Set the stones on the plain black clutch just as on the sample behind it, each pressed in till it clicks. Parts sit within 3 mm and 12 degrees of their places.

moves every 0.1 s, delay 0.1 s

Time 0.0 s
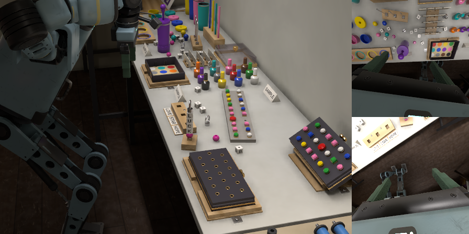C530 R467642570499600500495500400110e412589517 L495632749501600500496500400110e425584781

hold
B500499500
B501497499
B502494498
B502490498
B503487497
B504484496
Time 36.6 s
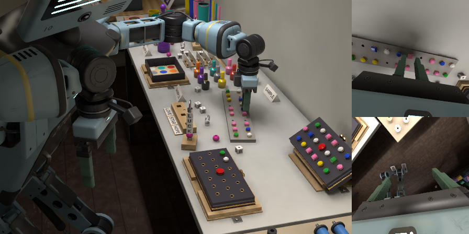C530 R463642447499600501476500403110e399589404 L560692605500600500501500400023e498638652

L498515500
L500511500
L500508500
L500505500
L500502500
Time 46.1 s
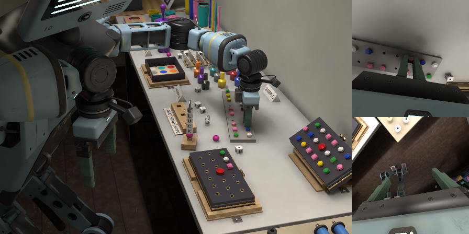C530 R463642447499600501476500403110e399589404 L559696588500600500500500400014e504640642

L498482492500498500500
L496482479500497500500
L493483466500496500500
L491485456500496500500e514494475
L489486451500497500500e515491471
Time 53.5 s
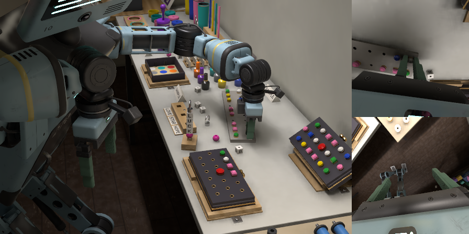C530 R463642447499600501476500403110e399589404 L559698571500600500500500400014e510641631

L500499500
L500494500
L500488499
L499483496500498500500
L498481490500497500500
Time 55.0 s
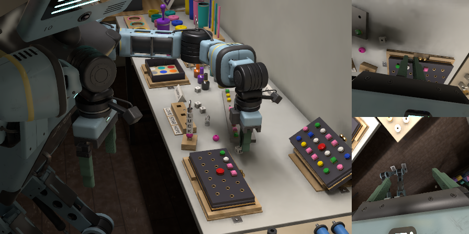C530 R463642447499600500476500403110e399589405 L548682523500600501516501401014e516634593

L489504451499496500500
L491505457499496499500
L493506469500496499500
L496504481500497500500
L498502492
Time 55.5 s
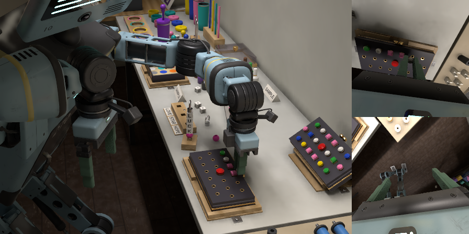C530 R463642446499600500476500403110e399589405 L543684503500600501523500403014e513634574

L499501498
hold
hold
L500506500
L500512500
L500514500
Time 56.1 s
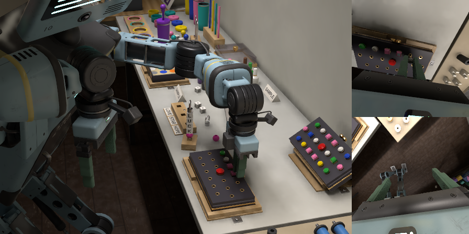C530 R463642447499600501476500403110e399589404 L542686503500600500523500403014e512636574

L500511500
L500509500
L499510500
L499511500
L500512500
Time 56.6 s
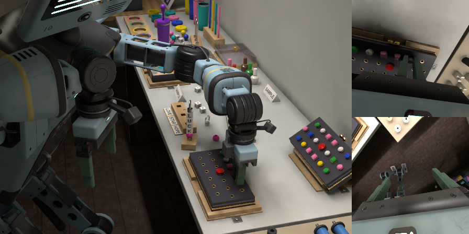C530 R463641447499600501476500403110e399589404 L542691502500600500523500403014e512638574

L500512500
hold
hold
L500507500
L500502500
L500501500
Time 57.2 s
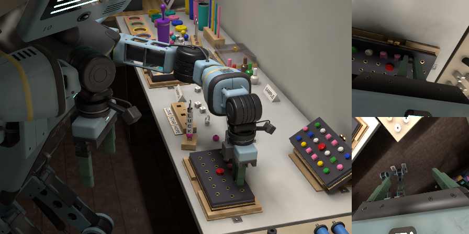C530 R463642447499600501476500403110e399589404 L542691502500600500523500403014e512639574

L500501500500500500510
L500501500500500500509
hold
hold
L500498500e500495502
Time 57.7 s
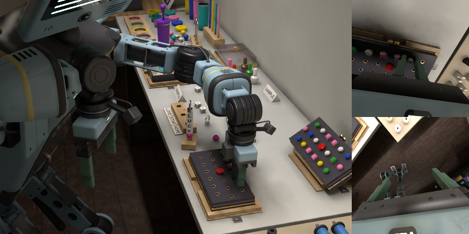C530 R463641447499600501476500403110e399589404 L542691502500600500523500403023e512639574

L500494500
L500489501
L501486505
L503485512500502500500
L506487525500503500500
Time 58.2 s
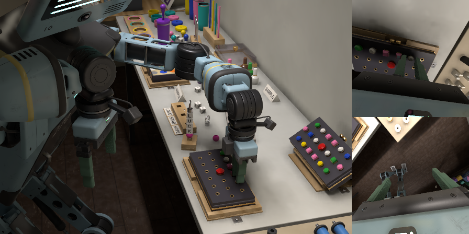C530 R463642446499600501476500403110e399589404 L543686504500600500523500403023e513635576

L507489537500503500500
L509492546500504500500
L510495550500504500500e505496546
L510497551500504501500
L510498552500504500500
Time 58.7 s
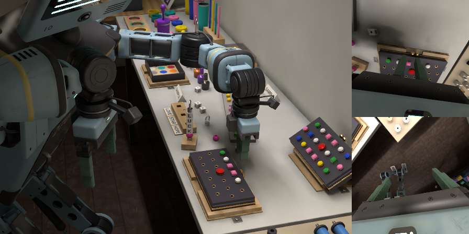C530 R463642447499600501476500403110e399589404 L548682526501600500516500401023e517634599

L510500552500504500500
L510503552501503500500
L510505551501503501500e492500539
L510506551500504501500e491500537
L511508551500504500500e489502536
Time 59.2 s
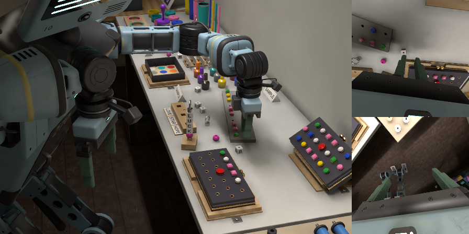C530 R463642447499600501476500403110e399589404 L554683553500600500509500400023e513635622

L510512550500504500500e488505533
L508515545500504500500e488505529
L507516538500503500500
L505514526501503500500
L504509515
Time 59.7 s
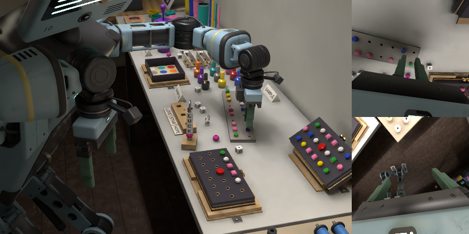C530 R463642447499600501476500403110e399589404 L559690577500600500502500400023e508638636

L502505507500501500500
hold
hold
hold
L499507499
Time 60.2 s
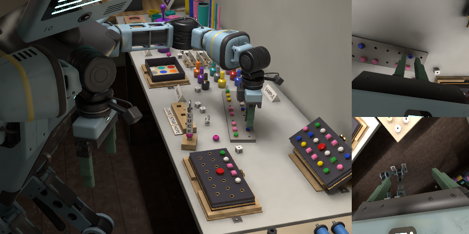C530 R463642447499600501476500403110e399589404 L559692580500600500501500400023e507638637

L499513499
L500515500
L501511500
L500508500
L499505500
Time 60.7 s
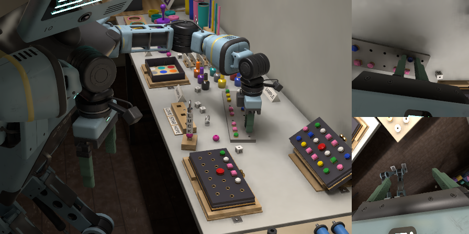C530 R463642447499600501476500403110e399589405 L559698580500600500501500400023e507641637

hold
L500501500
L501500500500500500477
hold
hold
hold
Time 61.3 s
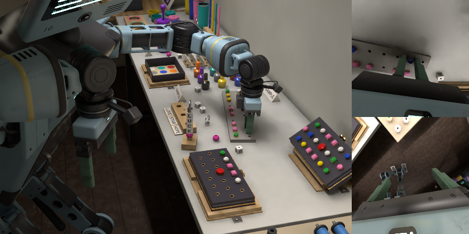C530 R463642447499600501476500403110e399589404 L559698580500600500501500400023e507641637

hold
hold
L500499500
L500493500
L499487499
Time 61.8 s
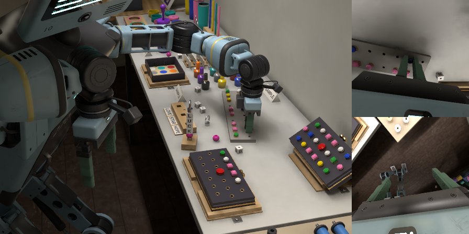C530 R463642447499600501476500403110e399589404 L559698580500600500501500400014e507641637

L499483495500499500500
L498483488500498500500
L496482474500497500500e508492485
L495483461500497500500e513490474
L493485451500497500500
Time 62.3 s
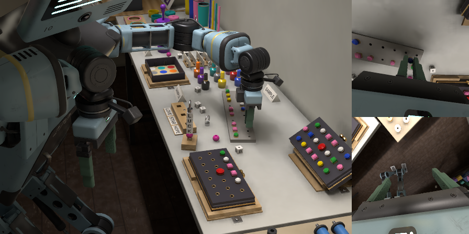C530 R463641447499600500476500403110e399589405 L558689572500600500504500400014e510637630

L492487447500496500500
L492489445500496500500
L492491445500496500500
L491494444500496500500e508494455
L491495444500497499500
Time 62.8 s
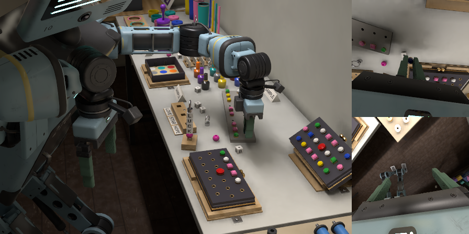C530 R463642447499600500476500403110e399589405 L553683543500600500511500401014e516635608

L492497444500497499500
L492499444499496500500
L492500444499496500500
L491502445500496500500e492496445
L492504449500496500500
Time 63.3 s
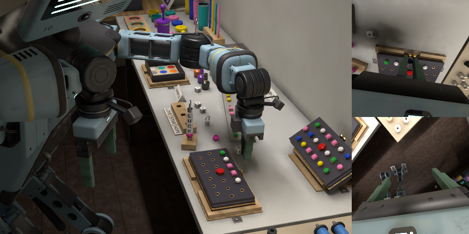C530 R463642447499600500476500403110e399589405 L548682513500600500518500402014e514633579

L493505454500497499500
L495505467499497499500
L497504479
L499502491
L500501497500500500500
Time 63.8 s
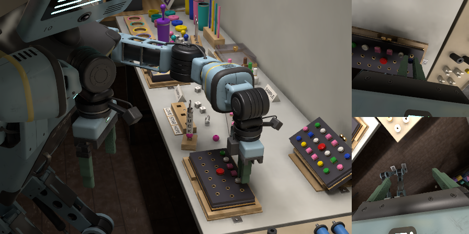C530 R463642446499600500476500403110e399589405 L544684495500600500523500403014e508634563

hold
hold
L500506501
L500512501
L499513501
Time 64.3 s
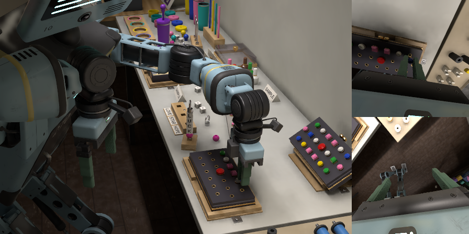C530 R463642447499600501476500403110e399589404 L544686494500600500523500403014e508635563

L499511500
L500510500
L500509500
L500510500
L500512500
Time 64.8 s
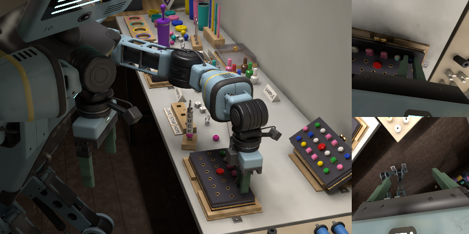C530 R463641447499600501476500403110e399589404 L544691495501600500523500403014e508637563

L500513500
hold
hold
L500506500
L500501500
L500500500
